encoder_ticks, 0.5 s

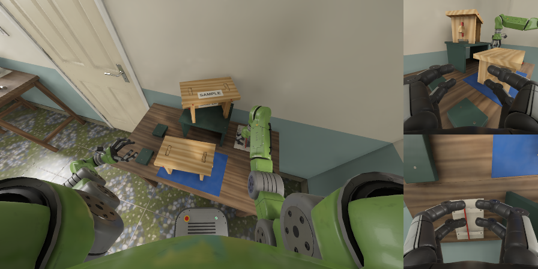R joints 10 -9 61 50 134 130 54, 507 -268 128, -2 1 -100, 36 93 0, 15, tips 18 -16 130, 18 16 131, -18 16 131, -18 -16 130. L joints 56 37 7 16 140 -155 33, 467 382 174, 45 -89 0, -89 -45 1, 56, tips 18 36 136, 18 -36 136, -18 -37 147, -18 38 146. Torso joints 783. Base. Camera 104 1 837, 55 -1 -83, -1 -100 0
2160,1947,2747,2615,3568,3525,2666,15,18,-16,130,18,16,131,-18,16,131,-18,-16,130,2687,2467,2132,2231,3641,287,2420,56,18,36,136,18,-36,136,-18,-37,147,-18,38,146,783,0,0,2048

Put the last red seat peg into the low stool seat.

2208,2352,2371,2393,3734,3221,2736,15,18,-15,130,18,15,131,-18,16,131,-18,-16,130,2689,2467,2134,2227,3644,282,2422,56,18,35,136,18,-36,136,-18,-38,147,-18,37,147,783,0,0,2048
